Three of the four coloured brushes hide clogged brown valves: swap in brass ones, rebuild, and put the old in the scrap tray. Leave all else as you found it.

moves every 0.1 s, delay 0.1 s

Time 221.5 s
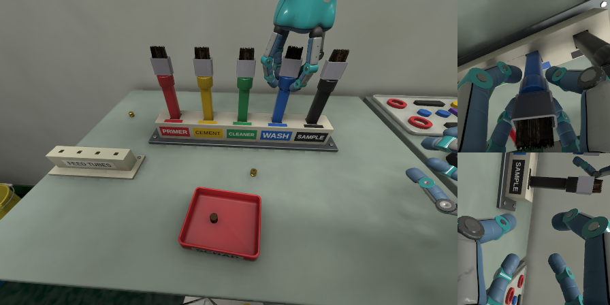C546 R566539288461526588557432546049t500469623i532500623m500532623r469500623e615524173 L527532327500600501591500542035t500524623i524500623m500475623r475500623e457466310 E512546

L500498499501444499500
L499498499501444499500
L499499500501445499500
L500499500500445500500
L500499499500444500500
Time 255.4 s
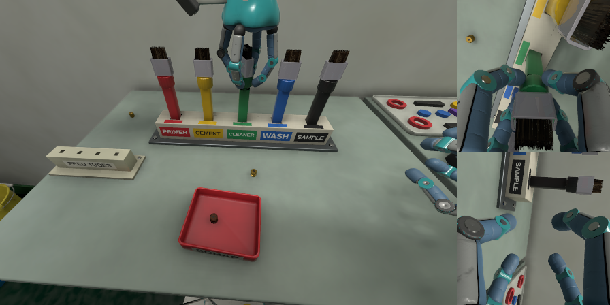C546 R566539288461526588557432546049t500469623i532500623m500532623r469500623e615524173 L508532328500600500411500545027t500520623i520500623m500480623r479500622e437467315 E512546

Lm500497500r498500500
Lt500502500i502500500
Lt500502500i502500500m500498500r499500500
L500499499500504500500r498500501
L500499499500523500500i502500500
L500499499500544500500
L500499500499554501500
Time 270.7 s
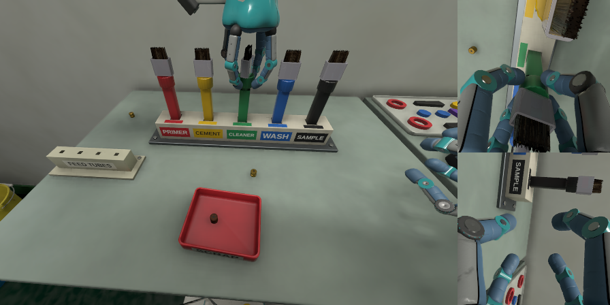C546 R566539288461526588557432546049t500469623i532500623m500532623r469500623e615524173 L508532328500600500425500566025t500518624i520500624m500479624r481500624e437468315 E512546

L499499499500556500500t500491496i491500496m500511496r510500496
L500499500499555501500t500479489i476500486m500527485r527500485
L500499500499555501500t500474484i469500478m500535477r535500476
L500499499500556500500t500475485
L500498499500556500500i471500480
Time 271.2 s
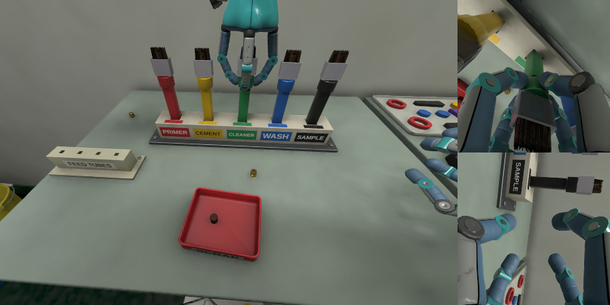C546 R566539288461526588557432546049t500469623i532500623m500532623r469500623e615524173 L508532328500600500518500598022t500516623i516500622m500481623r481500623e437468315 E512546

L500498499500555500500m499533478
L500498499500556501500i472500481m499533478
L500499499499557501500
L500499499499556501500
L499498499500555500500m499533478r535500476
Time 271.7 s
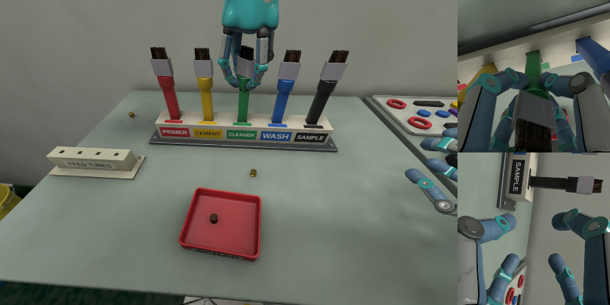C546 R566539288461526588557432546049t500469623i532500623m500532623r469500623e615524173 L508533328500600500594500533021t500516623i515500622m500481623r481500623e437467315 E512546

L499498500500555500500m499533478
L500499500499556500500m498533478
L500499499499556501500m498533478
L500499499500556501500m498533478
L500499500500555500500m498533478
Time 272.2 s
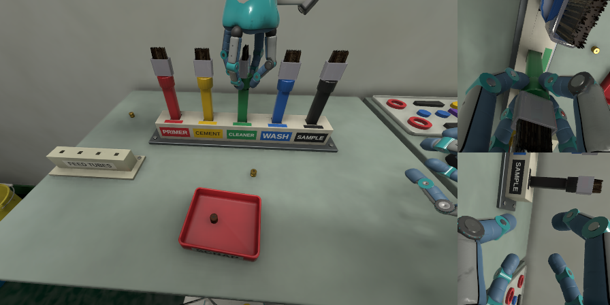C546 R566539288461526588557432546049t500469623i532500623m500532623r469500623e615524173 L508533328500600500576500436021t500516623i515500622m500481623r481500623e437467315 E512546

L499499500499556500500m498533478
L499498500499557501500m497533478
L500498499500555501500t499477486m497533478
L500499499500555500500m497533477
L500499499500556500500t499477486m497533478
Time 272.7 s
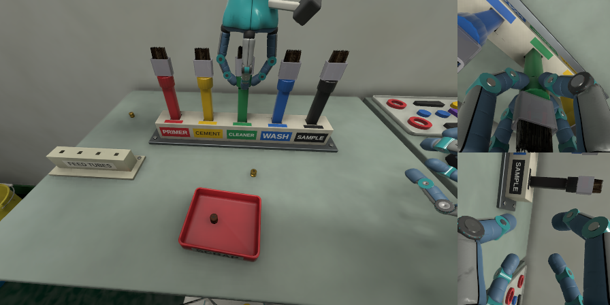C546 R566539288461526588557432546049t500469623i532500623m500532623r469500623e615524173 L508533328500600500483500401021t500516623i515500622m500481623r481500623e437467315 E512546

L500499500499552501500t499477486m497533478
L500499500500533501500t499477486m497533478
L500498499500512500500t499477486m496533478
Lt499477485m496533477r535500475
Lt499477486i473500482m496533477
